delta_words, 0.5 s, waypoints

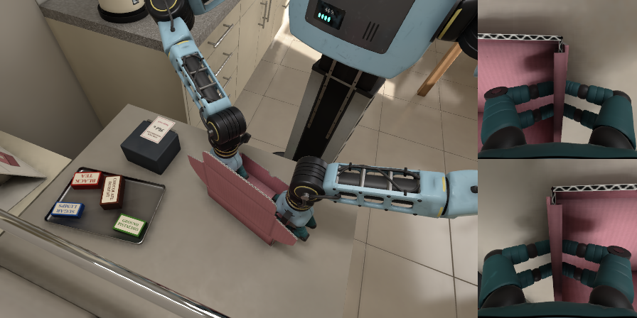R -4 650 395, 0 100 0, 76 0 -66, 3, tips 19 -10 105, 19 9 105, -19 10 106, -19 -10 105. L 158 649 264, -1 100 0, 77 1 -63, 3, tips 19 11 106, 19 -8 104, -19 -9 105, -19 10 106. Base. Camera 666, 4 81 58, 100 -5 0

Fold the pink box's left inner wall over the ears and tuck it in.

R left 3 down 5 tipaway 0 close 3t500509487i500493497m500494498r500511489 L left 3 down 4 tipright 1 close 3t500491491i500510495m500508497r500484484 B542434630
